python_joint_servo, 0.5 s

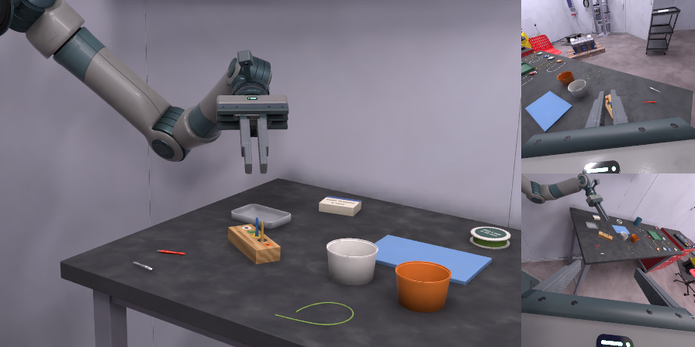R joints 4 79 13 132 -76 52 -31, 501 -302 277, 52 67 -53, 86 -44 27, 128. L joints 35 28 -14 100 67 -68 -25, 743 174 139, 58 -68 -45, -76 -64 -1, 14. Torso joints 708. Camera 1570 -933 519, -57 77 -28, 80 60 1
right.servo_j([0.069, 1.386, 0.220, 2.308, -1.321, 0.915, -0.550])
right.gripper.move(0.128)
left.servo_j([0.616, 0.493, -0.244, 1.750, 1.162, -1.190, -0.437])
left.gripper.move(0.014)
torso.move(0.708)

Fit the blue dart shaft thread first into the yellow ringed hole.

left.servo_j([0.636, 0.504, -0.240, 1.762, 1.176, -1.211, -0.416])
